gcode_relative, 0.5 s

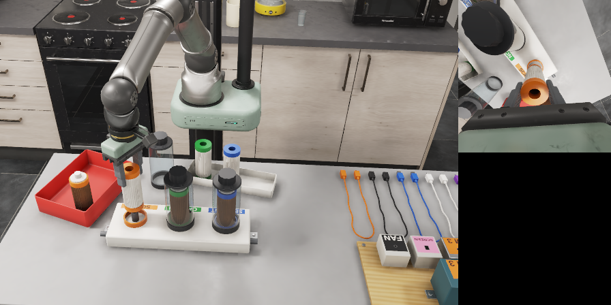R 650 -113 191, -1 0 -100, 87 -49 -1, 48. Base. Camera 1514 161 911, -81 -3 -59, -5 100 2

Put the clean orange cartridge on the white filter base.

G91 G1 X0.7 Y-0.6 Z-8.9 A-0.1 B-0.2 C-5.1 S42.0
